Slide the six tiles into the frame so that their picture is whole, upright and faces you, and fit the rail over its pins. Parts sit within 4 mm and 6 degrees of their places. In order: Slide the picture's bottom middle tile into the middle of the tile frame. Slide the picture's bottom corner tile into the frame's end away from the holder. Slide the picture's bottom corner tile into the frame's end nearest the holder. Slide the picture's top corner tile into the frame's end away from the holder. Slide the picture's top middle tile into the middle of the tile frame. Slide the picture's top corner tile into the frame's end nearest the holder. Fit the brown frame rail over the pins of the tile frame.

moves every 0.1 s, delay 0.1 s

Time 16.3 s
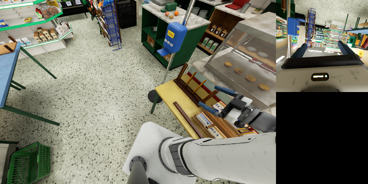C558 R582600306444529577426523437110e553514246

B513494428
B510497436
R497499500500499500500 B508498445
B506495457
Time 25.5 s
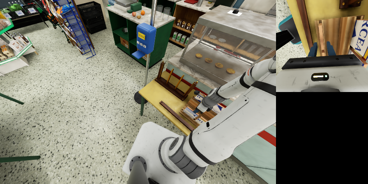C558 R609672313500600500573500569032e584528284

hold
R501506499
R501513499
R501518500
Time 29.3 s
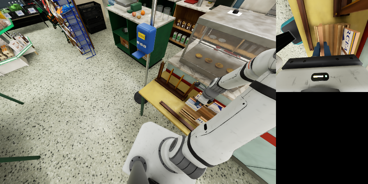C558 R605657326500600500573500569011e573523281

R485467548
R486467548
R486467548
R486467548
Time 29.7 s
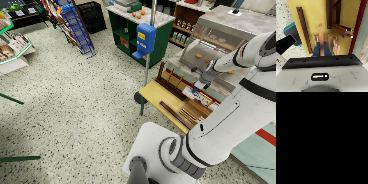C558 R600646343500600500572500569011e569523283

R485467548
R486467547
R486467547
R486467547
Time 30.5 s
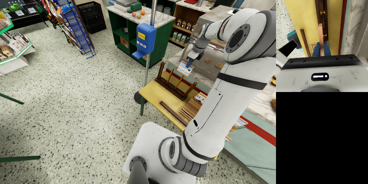C558 R587620383500600499572501569011e564532300

R496511512
R500513501
R501507499
R500502500
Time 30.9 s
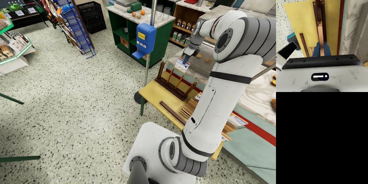C558 R586623388500600500572500569011e564534303

R500500500
hold
hold
R498502500
R497505499500499500500
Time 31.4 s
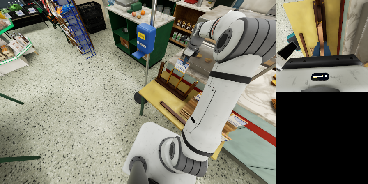C558 R586624388500600500572500569011e564534303

R497507499500498500500
R499507499
R500507499
R500507500
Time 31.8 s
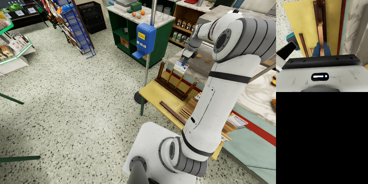C558 R585627388500600500571500570011e564535304

R500504500
hold
hold
R500509500
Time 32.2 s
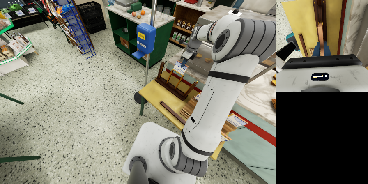C558 R585629388500600500571500570011e564535304

R500521500
R500536500
R500542500
R500547501501500500500
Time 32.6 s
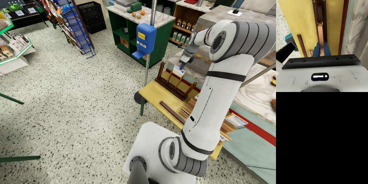C558 R585641388500600500571500570011e565538308

R500549501
R500549501
R500549501
R500546501
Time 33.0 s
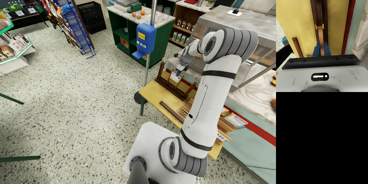C558 R585661388500600500571500570011e567546316

R500542501
R500532501
R500523501
R500516501
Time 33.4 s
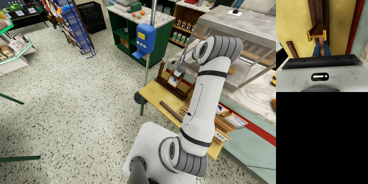C558 R585674388500600500571500570011e568552321

R500512501
R500507501
hold
hold
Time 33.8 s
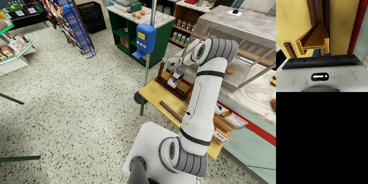C558 R585678388500600500571500570011e569555323

R500501501500500500520
hold
hold
hold
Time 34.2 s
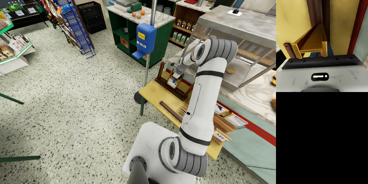C558 R585678388500600500571500570031e569555323

hold
R500499500
R500493500
R500482500
R500467499
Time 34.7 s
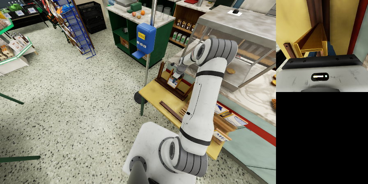C558 R585677388500600500571500570031e569553322

R500455499
R501446499
R502443498
R506443493
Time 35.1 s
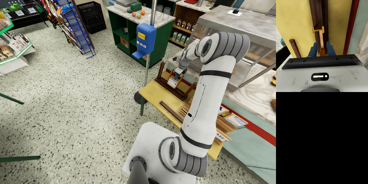C558 R585659388500600500571500570031e567544314

R512446486
R520455476
R528467467
R534481461
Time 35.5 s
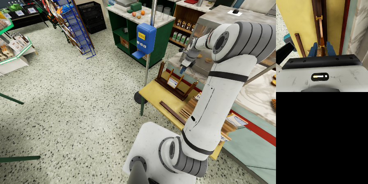C558 R591639382500600500571500570031e568534302

R538492458
R539500457499501499500
R539503457
R538504457
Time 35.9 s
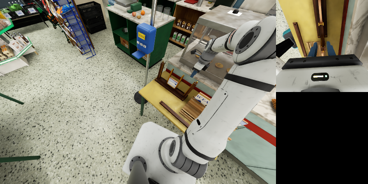C558 R604636367500600500572500570031e572530294

R539505456
R539505456
R539505457
R539504457
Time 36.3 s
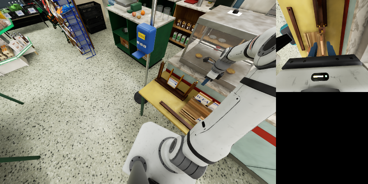C558 R622638348500600500572500570031e578526284

R539505456
R539505456
R538505456
R538505456
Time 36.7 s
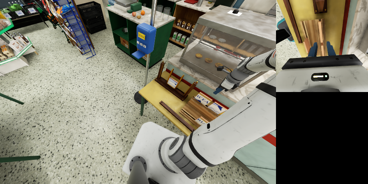C558 R636639333500600500572500570031e583526279

R539504457
R539505457
R539505457499501499500
R538505456
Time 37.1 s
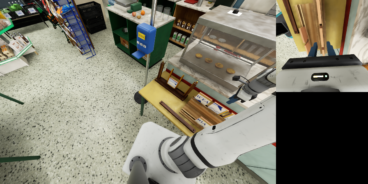C558 R653642314500600501572500570031e592528272

R539504456
R537508458
R533515463
R524520473
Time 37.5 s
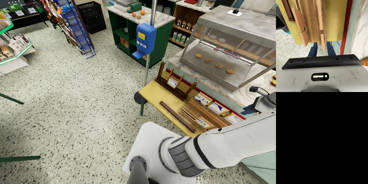C558 R668644298500600500572500569031e601531266

R513521486
R504517496
R500511500
hold
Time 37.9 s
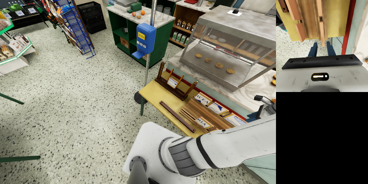C558 R673652292500600500572500569031e606534266

R500501500
hold
hold
R500507502
R500513504
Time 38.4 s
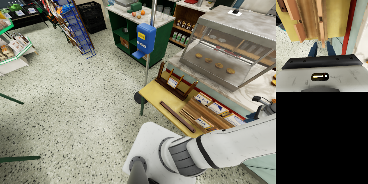C558 R673653293501600500572500569031e607535266

R500519505
R500519504
R500518501
R500515500
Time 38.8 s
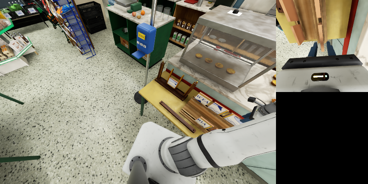C558 R673660294501600500572500569031e610538269

R500509500
hold
hold
hold
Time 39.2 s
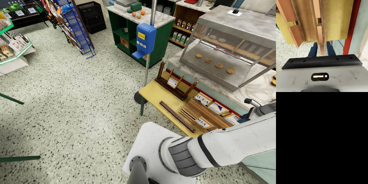C558 R673663294501600500572500569031e611539269

R500500500500500501468
hold
hold
hold
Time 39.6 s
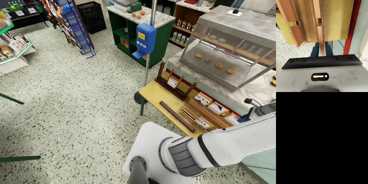C558 R673663294500600500572500569012e612540269

hold
hold
R500495500
R500487500
R500481500
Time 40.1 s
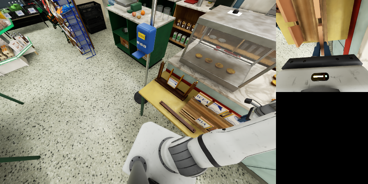C558 R673662294500600500572501569011e611539269

R500478500
R500483499
R500490499
hold
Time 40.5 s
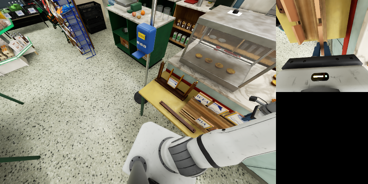C558 R673655294500600500572500569011e608536267

hold
hold
R499488500
R499474500
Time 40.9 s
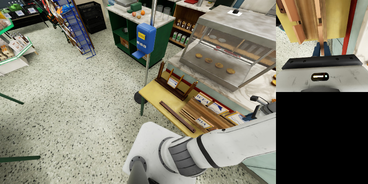C558 R673654294500600500572500569011e607536267

R497458502
R494449505
R489445511
R484447517
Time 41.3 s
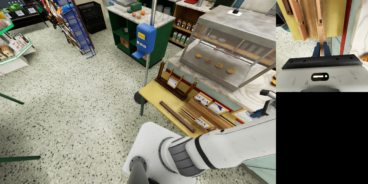C558 R671636296500600500572500569011e598529265

R477454525
R472462532
R466472538
R463480541
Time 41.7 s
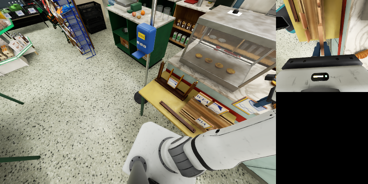C558 R662621306500600500572500569011e589524265

R461488542
R461494543501500500500
R460498544
R460498544
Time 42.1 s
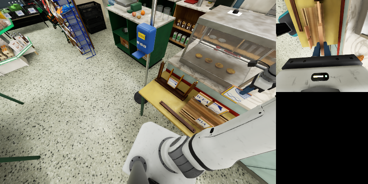C558 R645617325500600500572500569011e579521269

R460498544
R461498544
R461499544
R460499544
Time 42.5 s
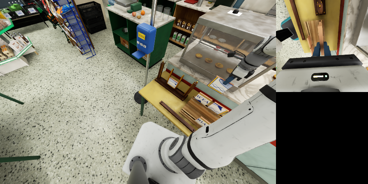C558 R629617342500600500572500569011e574522275

R460499543
R460498543
R461498544501499501500
R460498544
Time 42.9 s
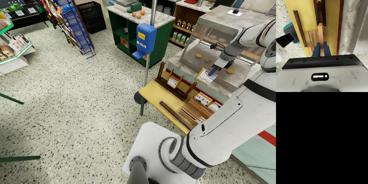C558 R613616359500600500572500569011e570524283

R460499543
R460498543
R461498543
R461498544
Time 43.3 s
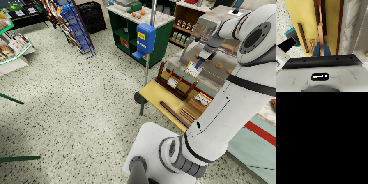C558 R596616376500600500572500570011e567528293

R460498544
R460498543
R460498543
R461500542
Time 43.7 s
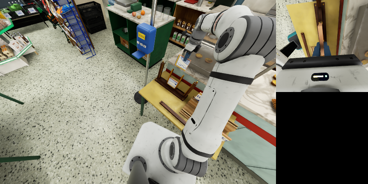C558 R580615393500600499572500570011e562535305

R464506540
R469513534
R481518521
R492518509
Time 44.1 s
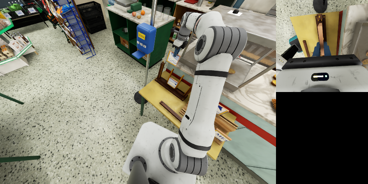C558 R568620406500600499572500570011e558544315

R499512501
R500506499
hold
R500500499
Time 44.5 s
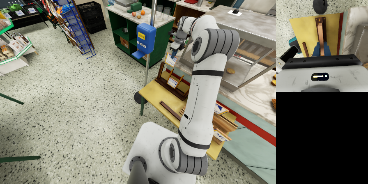C558 R567624407500600500572500570011e558545317

hold
hold
R500499500
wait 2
R500502499
R499505499500499500500
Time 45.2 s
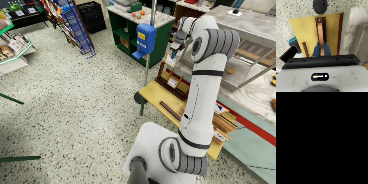C558 R568624407500600500572500570011e557545317

R499507499
R499506499
R500507500
R500506500
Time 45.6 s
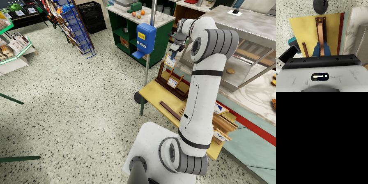C558 R567627407500600500571500570011e557545317

R500504500
R500502500
R500500500501500500500
hold
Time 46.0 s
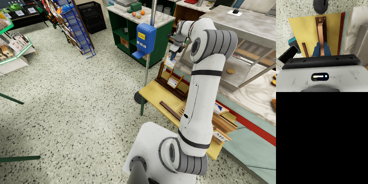C558 R567629407500600499571501570011e558546317

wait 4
R500498500
hold
hold
hold
R500509501
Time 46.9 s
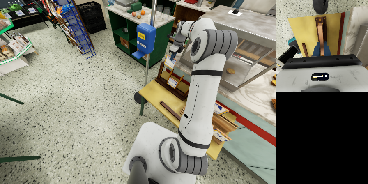C558 R567629406500600500571500570011e557545317

R500520501
R500535501
R500543501
R500548501
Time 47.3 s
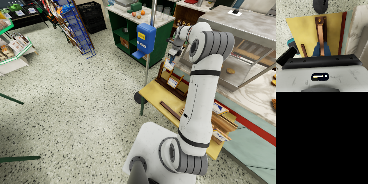C558 R567638407500600500571500570011e558547319

R500549501
R500550501
R500549501
R500547502
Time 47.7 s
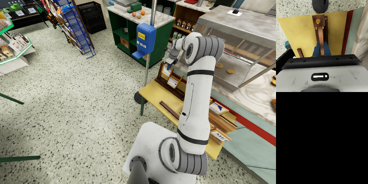C558 R567658407500600500571500570011e558554325

R500542502
R500533502
R500523502
R500516502
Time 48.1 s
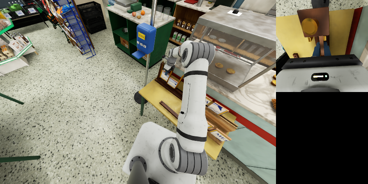C558 R567674406500600500571500570011e559563330

R500512502
R500508502
hold
hold
